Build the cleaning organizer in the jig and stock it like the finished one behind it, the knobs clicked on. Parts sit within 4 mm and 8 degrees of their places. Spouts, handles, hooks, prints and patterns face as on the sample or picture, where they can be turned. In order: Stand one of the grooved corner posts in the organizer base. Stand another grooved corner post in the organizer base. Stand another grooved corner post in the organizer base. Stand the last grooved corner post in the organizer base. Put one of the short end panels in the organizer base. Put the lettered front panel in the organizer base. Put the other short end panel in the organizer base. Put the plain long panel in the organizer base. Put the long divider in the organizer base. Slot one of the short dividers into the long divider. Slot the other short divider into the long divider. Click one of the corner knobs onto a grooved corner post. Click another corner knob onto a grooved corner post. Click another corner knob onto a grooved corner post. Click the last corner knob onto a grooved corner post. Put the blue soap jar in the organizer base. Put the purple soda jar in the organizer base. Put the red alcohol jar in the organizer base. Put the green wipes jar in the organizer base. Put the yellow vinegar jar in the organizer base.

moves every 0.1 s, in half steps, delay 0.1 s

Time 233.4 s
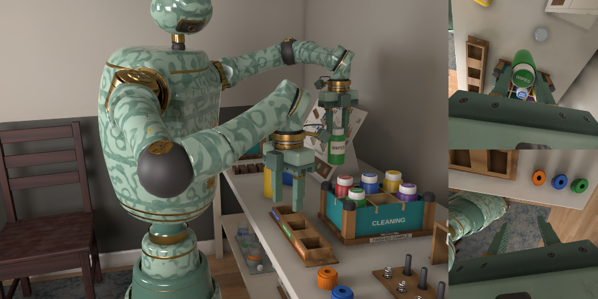C516 R534585445500600499556500417052e475550398 L586571547500600501596500527041e555509610

hold
hold
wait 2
L495500493
hold
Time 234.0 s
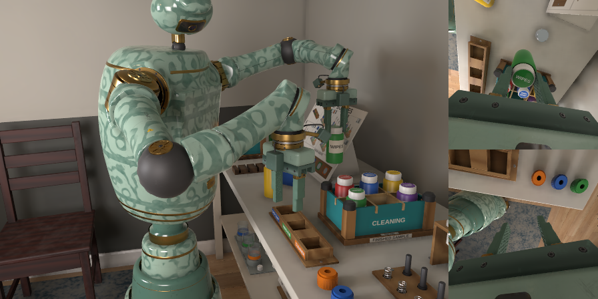C516 R534585445500600499556499417052e475550398 L585571547500600501596500527041e555508610

hold
hold
B500500501
B498503508
B493507520
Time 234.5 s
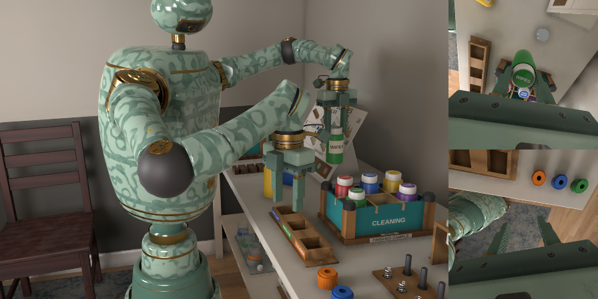C516 R534585445500600499556499417052e476550398 L585571547500600501596500527041e555508609

B488512535
B484516548
B480520560
B477523568
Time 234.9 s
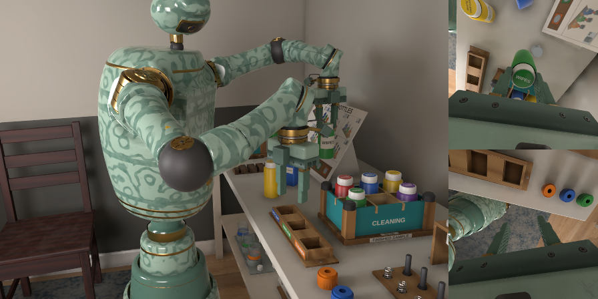C516 R539585458500600500563500422052e485550407 L580571565500600501593500536041e545508625

B476524572
B475524574
B475524574
B477523570
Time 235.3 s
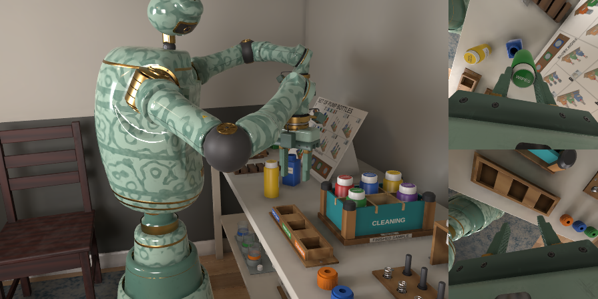C516 R545585491500600499578500437052e503550429 L563571604499600501584500555041e516508655

B479521562
B483517552
B484512542
B490508527
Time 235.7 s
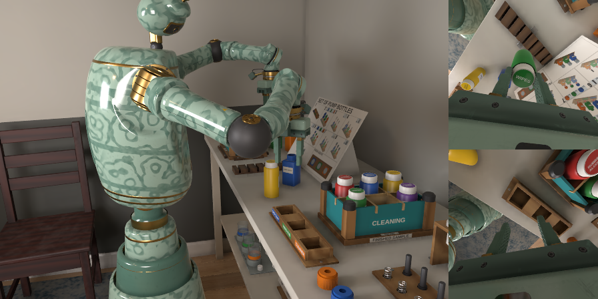C516 R544585518500600500588500452052e516550453 L541569632499600502572499569041e486509677

B496505511
hold
hold
L497496492502500500500
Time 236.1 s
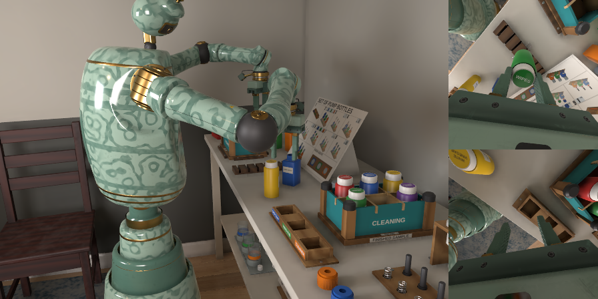C516 R543585529500600499590500457052e520550462 L535571642499600500568501573041e476511682

hold
hold
hold
hold
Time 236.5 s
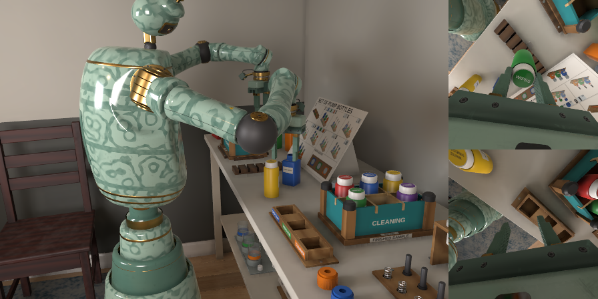C516 R543585528500600500590500457052e520550462 L535571641499600501569500573041e477511681

hold
hold
L494488511500506500500
L488476527500518500500
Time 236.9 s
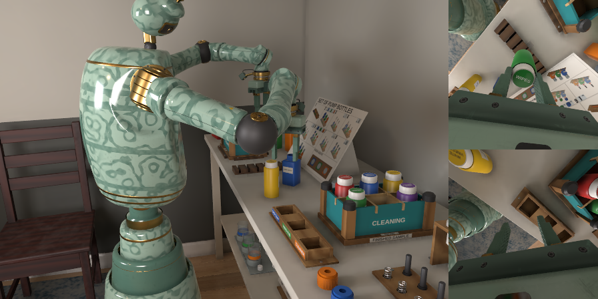C516 R543585527500600500590500457052e520550461 L535571641499600501569500573041e477511681

L478482557500536500500
L469498590500556498500
L460508611500570500500
L456508621500576500500
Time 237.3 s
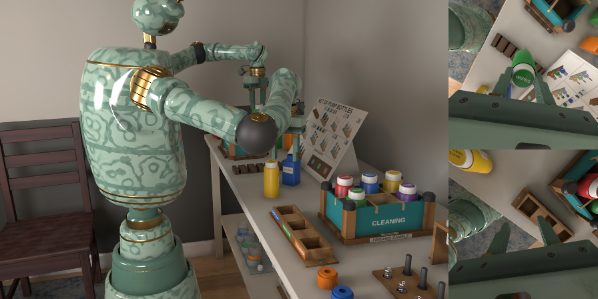C516 R543585527500600500590500457052e520550461 L531568652499600501585500553041e469513688

L456508623500578500500
L456508623500578500500
L456510623500578500500
L456510625500578500500
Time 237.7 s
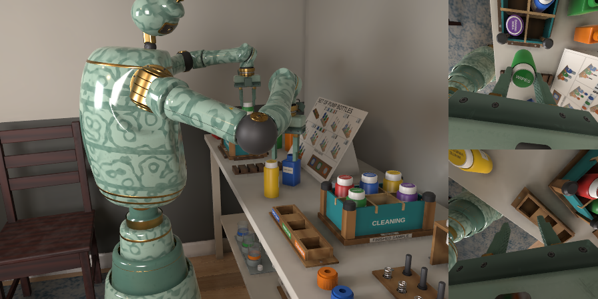C516 R543585527500600500590500457052e520550461 L522569675500600500600500506041e452521696

L456510625500578500500
L456508625502580500500
L456508621502578498500
L456508619502576500500
